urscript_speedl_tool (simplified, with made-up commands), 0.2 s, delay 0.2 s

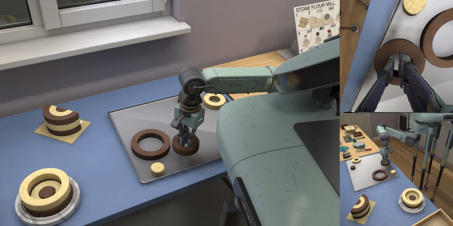R 75 789 836, 0 100 0, -79 0 62, 9. Base. Camera 872, 1 62 78, 100 -2 0

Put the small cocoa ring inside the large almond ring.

speedl(in_tool([0.125, 0.067, -0.017, 0.00, 0.00, 0.00]), a=5)
rq_move(234)
set_base([0.000, 0.000, 0.00])
